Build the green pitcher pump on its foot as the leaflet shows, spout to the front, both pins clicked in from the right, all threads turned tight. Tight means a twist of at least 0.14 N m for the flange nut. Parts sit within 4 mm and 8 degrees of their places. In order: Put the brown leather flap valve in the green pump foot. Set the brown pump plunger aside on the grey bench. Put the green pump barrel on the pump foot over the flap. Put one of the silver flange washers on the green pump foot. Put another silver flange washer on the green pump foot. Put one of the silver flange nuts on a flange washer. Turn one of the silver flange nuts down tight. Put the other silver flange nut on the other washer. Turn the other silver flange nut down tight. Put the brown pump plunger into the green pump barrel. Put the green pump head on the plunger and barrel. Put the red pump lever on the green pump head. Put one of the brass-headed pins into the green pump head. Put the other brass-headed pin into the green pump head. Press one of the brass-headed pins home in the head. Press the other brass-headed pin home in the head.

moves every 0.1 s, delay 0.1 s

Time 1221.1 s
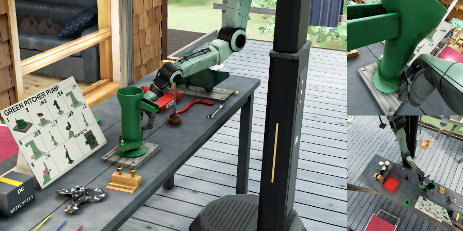C522 R470724754499597476400499502010t522535629i523577630m508552590r487548579e564649825

hold
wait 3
Rt500503500i501497500
Rt500504500i501495500
Rt500504500
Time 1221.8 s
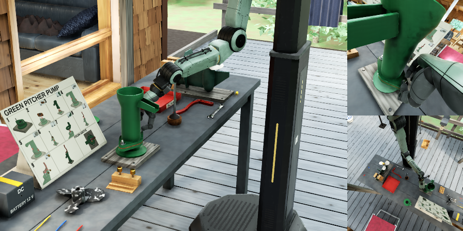C522 R470724754499597476400499502009t522536629i524577630m508552590r487548579e565649825

Ri500495500
Rt500502500i500495500
Ri500495500
Rt500503500i501495500
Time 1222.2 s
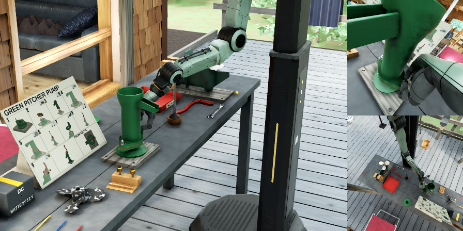C522 R470724754499597476400499502002t523540629i524570631m508552590r487548579e565649825

Rt500504500i501495500
Rt500499500i500499500
R500501500t500507496i501493496m500500498r500500499
Rt501514492i502487491m500499496r500500497
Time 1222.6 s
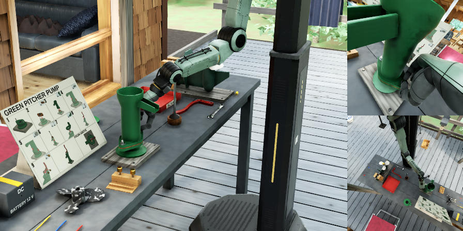C522 R470723754499597476400499502000t523541630i525567632m508552590r487548579e565649826

Rt502520489i504482488r500500496
Rm500500496
Rt502521489i504481488m500500496r500500497
Rm500500496r500500497
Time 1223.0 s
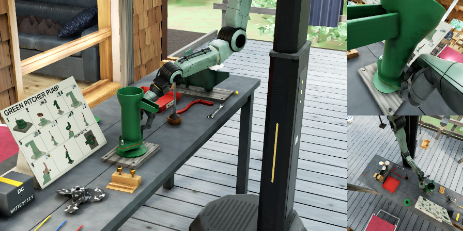C522 R470724754499597476400499502000t522541629i524567631m508552585r487548576e564649825

Rt503521489m500500496r500500497
Rm500500496r500501497
R500503500m500500496r500501497
R500505500
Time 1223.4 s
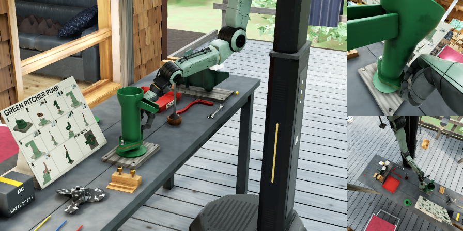C522 R470724754499597476400499503000t523541629i525567631m508552580r487549572e564649825

R500508500500503499500m500501498r500501497
R501510500500510499500
R501511500501514500500
R501511500501515500500m500501499r499502499
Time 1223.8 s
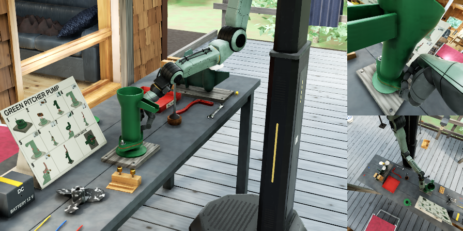C522 R470724754497597476400499510000t522541629i525567631m508553577r487550568e564648824

R501511500501516499500
R502511501501516499500
R502511501500516499500
R502512501500516499500
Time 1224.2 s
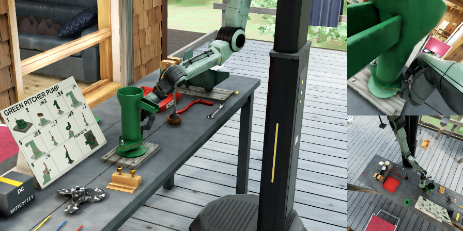C522 R470724754491597477405499533000t520541628i525567631m508554576r486552567e562648820

R502512501501517499500
R502511501501517498500
R502511501501516498500
R502512501501516499500
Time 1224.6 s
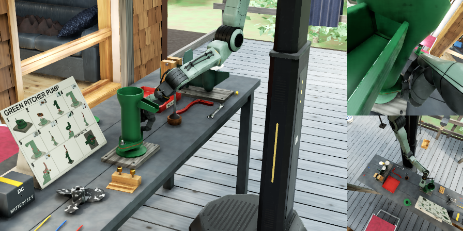C522 R470724754486597479416499555001t519541628i525568631m508554576r486552567e559646815

R502512501501517499500
R502511502501517499500
R502510501501513499500
hold
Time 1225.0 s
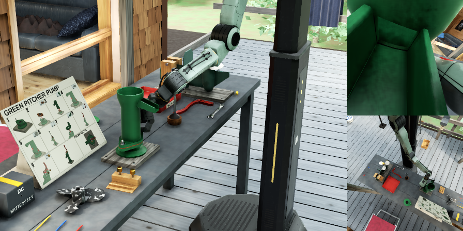C522 R470724754481597484432499573001t521541628i525568631m508554576r486552567e555643807

R501509501500502498500
hold
hold
R500503500t503514494i502487493
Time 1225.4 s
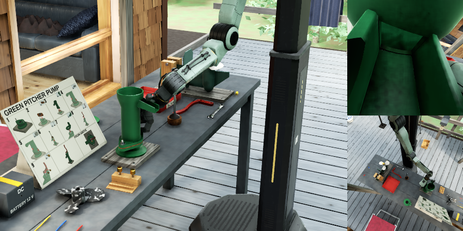C522 R470724754481597485436500576001t521541628i525568631m508554576r486552567e554642805

R501504501t500503499i500496499
R501503501t500499500i499500500
R501502501t499499500i499501500
R501501501t499498500
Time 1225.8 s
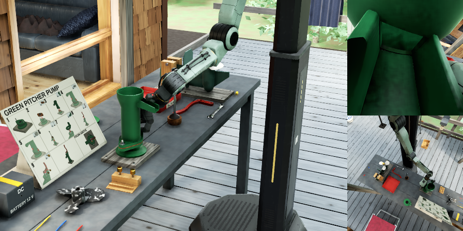C522 R470724754482597485436500577001t521541628i525568631m508554576r486552567e554642806

Ri500502500
Rt500495501i500504500
Rt501492501i499510500m500499505r500498504
Rt501491501i498511499m500498508r501497507
R499500500500496500500t501496500i498507499m500498509r501497508
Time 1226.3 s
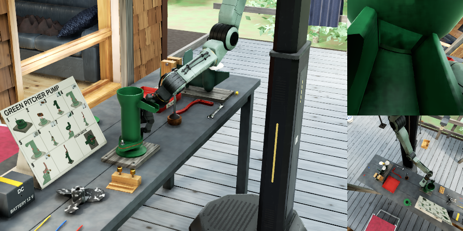C522 R471725754482597485436500577011t521534629i525575631m508553579r486551570e554642806

R499499500500491501500t501501500i499500500m500500507r500499507
R500500501500486501500t501504500m500501505r500500505
R500500501500483500500
R499499500500482500500i500499500m499500502r500500502
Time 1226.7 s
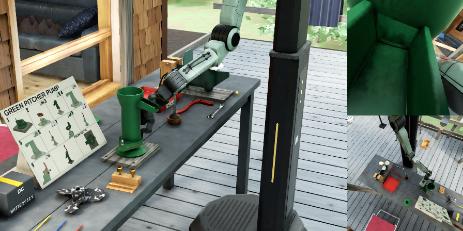C522 R470725754484597483426499568013t522533629i523578631m508552587r486549578e557644810

R499499500499482500500t500501500
R499500500499482500500
R499500501500482500500
R499499501499482501500
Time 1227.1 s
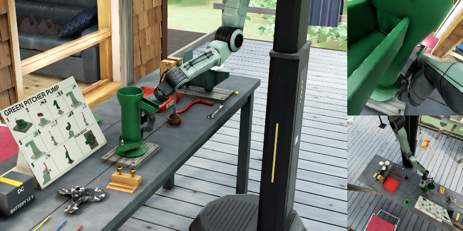C522 R470724754490597479410500545010t522536629i523577631m508552589r486549580e561647818

R499499500499482501500
R499500500500483500500
R499500500499484500500
R500500500499487500500
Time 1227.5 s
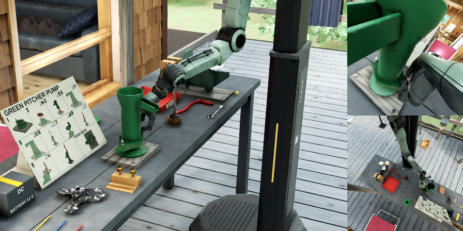C522 R470724754496597477401500515010t522536629i523577631m507552589r486549580e564649824

R500500501500491500500
R500499500500494500500
hold
hold
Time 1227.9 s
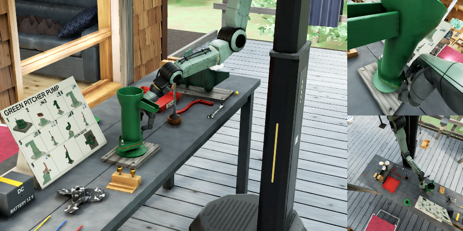C522 R470724754499597476400500502010t522536629i523577631m507552589r486549580e564649825

hold
hold
hold
R500500500500495500500
R499500500500490500500
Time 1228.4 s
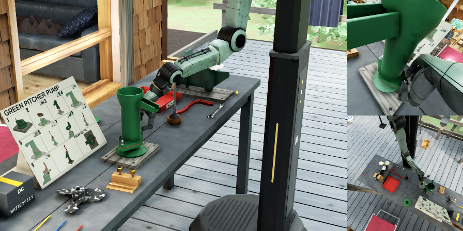C522 R470724754500597476400500501010t522536629i523577631m507552589r486549580e564649825

R499500500499487500500
R499500500499487500500
R499499500499487500500
R499499500500487500500
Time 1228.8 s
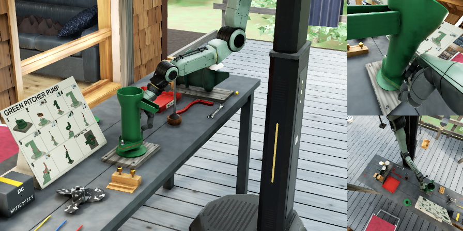C522 R470724753504597476402500482010t522536629i523577631m507552589r486549580e564649827

R500500500500489500500
R500500500500492500500
R500500500500496500500
hold
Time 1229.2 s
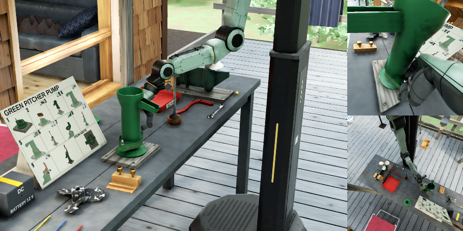C522 R470724753508597477406500467010t522536629i523577631m507552589r486549580e562649827

R500500500
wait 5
Rt500502500i501496500
Rt500504500i501495500
Ri501495500
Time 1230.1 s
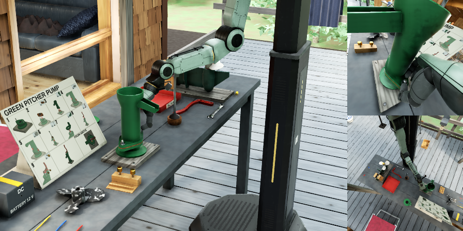C522 R470724753508597477406500467007t522537629i524575631m507552589r486549580e562649827

Rt500503500i500495500
Ri500495500
Rt500502500i500495500
Rt500503500i501495500
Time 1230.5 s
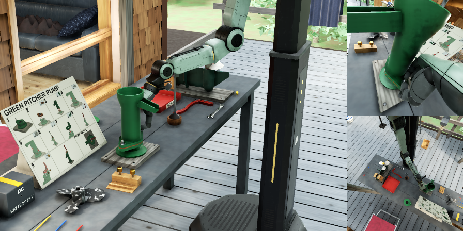C522 R470724753508597477406500467001t522540629i524570631m507552589r486549580e562649827

Rt500504500i501494500
Rt500500499i500499499
Rt500504498i500496497m500500499r500500499
Rt500504497i501495496m500500498r500500498
Rt500506498i501493497m500500497r500500497
Ri501492497m500500497r500500497
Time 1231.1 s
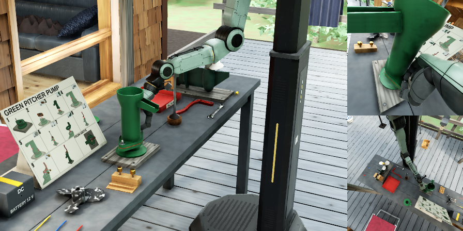C522 R470724753508597477406500467000t522541629i524568631m508552588r486549578e562649827

Rt501507497i502492496m500500497r500500497
Rt501508497i502491496m500500497r500501497
R501502500t501509496i502491495
R501505500i501490495
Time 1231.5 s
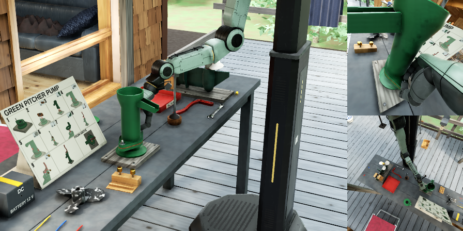C522 R470724754508597477406500467000t523541629i525568632m508552584r486549575e562649827

R501507500500503500500i501490494m500500499r500500499
R501509500500509499500t501510495
R502510501500514499500t501511495i502489494m500500499
R502511501501516500500
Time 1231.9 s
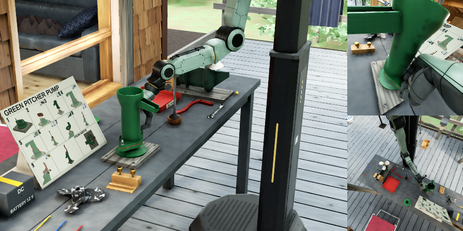C522 R470724753506597476404499473000t522540628i525567631m508552583r486550573e562649827

R502511501501516499500t502513495i502488494m500501498r500500499
R502511502501515499500
R502511502501515499500t503514495i503487493
R503511502501516499500
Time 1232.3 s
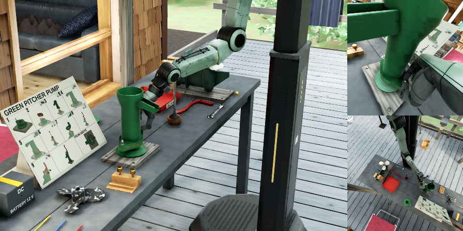C522 R470725753500597475400499496001t521540628i524567631m508553581r486550572e564649826

R503511502501516499500t503515495i502486493m500500499r500501499
R502511500501516499500t503516494i500485492
R502512501501516499500
R503513503501516499500
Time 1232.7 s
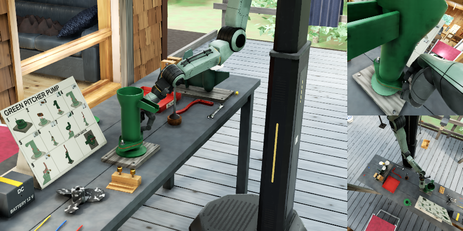C522 R470725753494597475402499520001t519540627i525568631m508553580r486550571e563648823

R502512501501516499500t504517494i500484491m500500499r500500498
R501512500501516498500
R501512501501513498500t505518493i500483490m500500498
hold
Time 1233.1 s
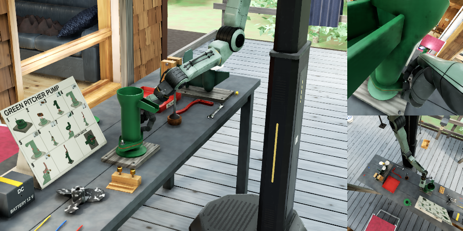C522 R470725753489597477409500543001t517541627i525568631m508553579r486551570e561647818

R503512504t508519492i504481489r500501499
hold
Rt508520491i504480488m500500499
R500502501500500500500t504511497i502490495
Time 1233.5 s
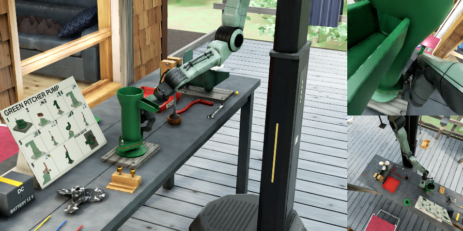C522 R470725753488597478412500547001t516541627i525568631m508553578r486551569e560646817

R501505503501501499500t499500500i499500500m500500501r500499501
R502506504i499501500m500500501
R502504504t499499500
R502503504t500498500i500501500
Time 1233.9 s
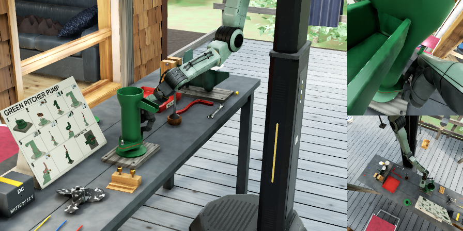C522 R470725753488597478412500547001t516540627i525568631m508553578r486551569e560647817

R502503503i500502500
Rt500494500i499506500
Rt503494501i498511500m500499505r500499505
Rt504496501i498512500m500500507r500499506
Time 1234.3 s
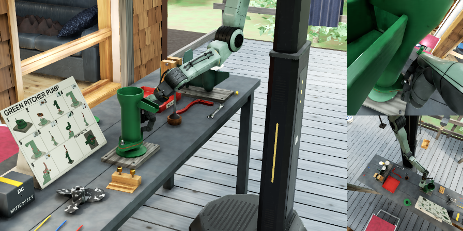C522 R470725754488597479412500548005t516538627i525570630m508553578r486551570e561647817

Rt504500501i499506500m500500507r500499507
Rt504501501i500500501m500500506r500499505
Rt503501501i500497500m500500505r500499504
Rt503500502m500500503
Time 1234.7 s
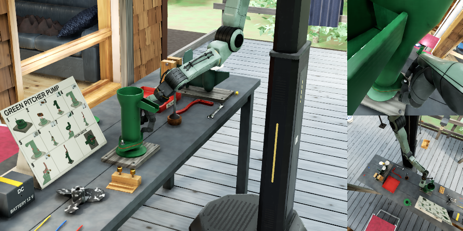C522 R470725754488597479412500548012t521535628i523580631m508553586r486549577e561647817

Ri500500499
Rt500501500i500497499
Rt500504498i501494498m500500497r500501497
R500501500500497500500t500507497i502491497m500500496r500500496
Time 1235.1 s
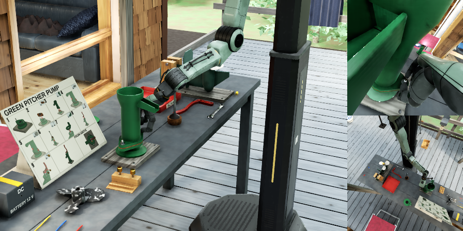C522 R470725754489597479412500548010t523536628i523577630m508553589r486548579e561647817

R499500500500492500500t499499501i500501501m500500501r500500501
R499499500500488500500
R499498500500485500500t499497501
R498498501500484501500t499497501
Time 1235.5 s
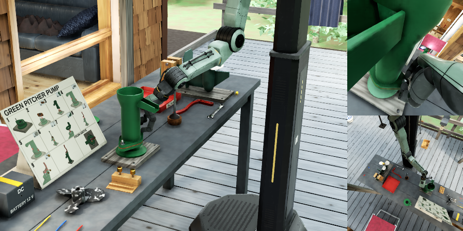C522 R470725754492597478406500535008t523536628i524576630m508552589r486548579e562647819

R499499500499484500500t500499500
R499499500499484500500
R499498500500485501500t500501500
R500499500500486500500
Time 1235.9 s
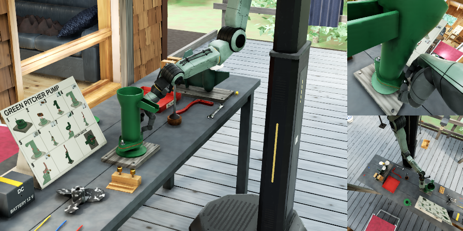C522 R470724754498597476400500508010t522535629i524577631m508553589r486549580e564649825

R499499499500487500500
R499499500500487500500
R499499500499487500500
R500499500499489500500
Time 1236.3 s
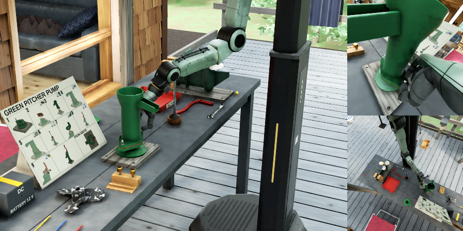C522 R470724754503597476401500490010t522536629i524577631m508553589r486549580e564649826

R500499500500491500500
R500500500500494500500
hold
hold
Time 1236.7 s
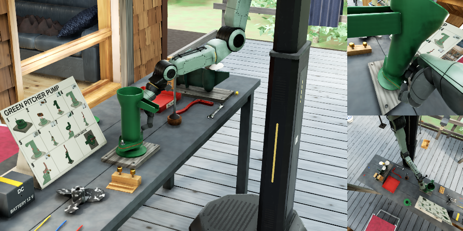C522 R470724753505597477402500478010t522536629i524577631m508553589r486549580e563649827

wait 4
Rt500503500i500496500
Rt500504500i500495500
Rt500504500i500495500
Ri501495500
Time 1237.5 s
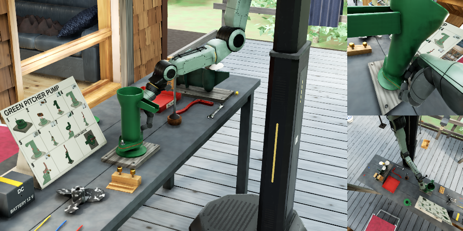C522 R470724753505597476402500478005t522538629i524573631m508553589r486549580e563649827

Rt500502500i501495500
Ri501495500
Rt500503500i500495500
Rt500504500i500500499
Rt500503498i500496498m500500499r500500499
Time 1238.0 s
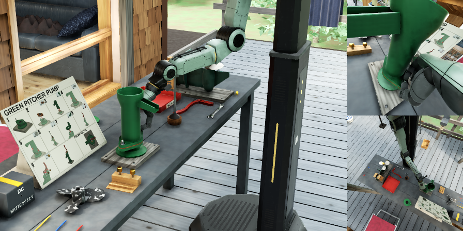C522 R470724753505597476402500478000t522541630i524568632m508553589r486549580e563649827

Rm500500498r500500498
Rt500504497i501494497m500500497r500500497
Rt501506497i501494497m500500497r500500497
Ri501494497m500500497r500500497
Rt501507497i501493497m500500497r500501497
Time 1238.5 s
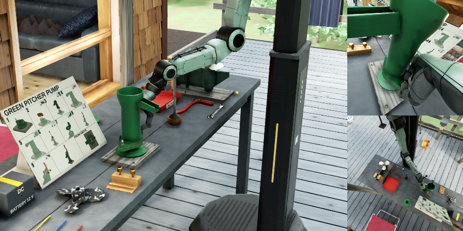C522 R470724753505597476402500478000t522541629i524568631m508553586r486549576e563649827

Rt501508497m500500497r500501497
R500502500t501508496i502492496m500500497
R500505500t501509496i502491496
R501508500500504500500t501510495r500500499
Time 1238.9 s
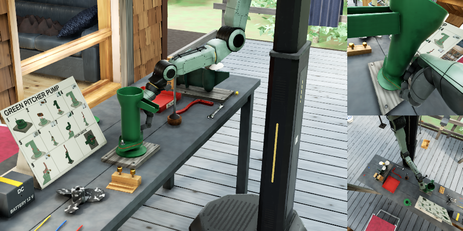C522 R470724753505597476402500478000t522541629i525568631m508553582r486550573e563649827

R501509500500511500500
R502511500501515499500t501511495i501490495
R502511500501517499500t501512495
R502511500501518499500
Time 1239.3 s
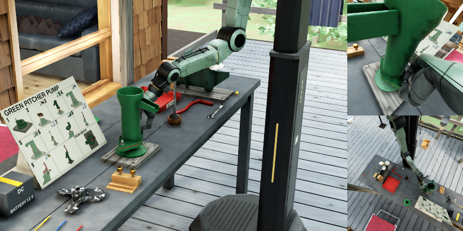C522 R470725753500597475400500499001t521540627i525568630m508553582r486550572e564649825

R502511500501517499500t502513496i502488494m500500499
R502512501501517500500
R502513501501518499500
R502513501501518499500t504514495i503486493m500500499r500501499
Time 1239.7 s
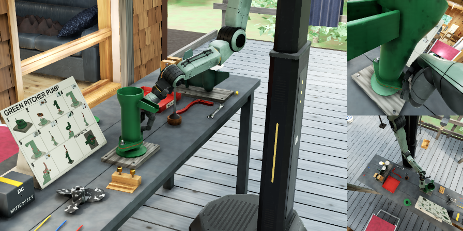C522 R470725753494597476402499522001t519541627i524568631m508553581r486550572e563648823

R502513501501518499500
R502513501501518499500t505515495i502485492m500500498r500501498
R501512500501518499500
R500512500501514499500t504516495i497486492
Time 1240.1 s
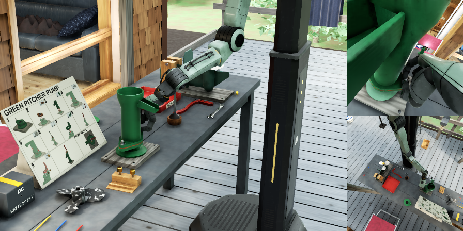C522 R470725754488597478412499547000t520541626i533565630m508553579r486551571e561647818

R499511500
hold
Rt508516495i499484491m500501499r500500499
hold
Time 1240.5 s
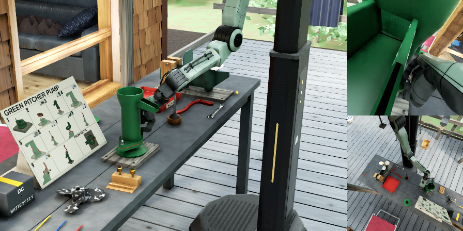C522 R470725752486597479416499554000t515542626i528567631m508553579r486551570e559646814

R500502502500500499500t505509497i500491495
R502504505501501499500t501500499i501499499m500499501r500500501
R502505506501501499500t500500499i501500499
R502502506t500499500i501501500
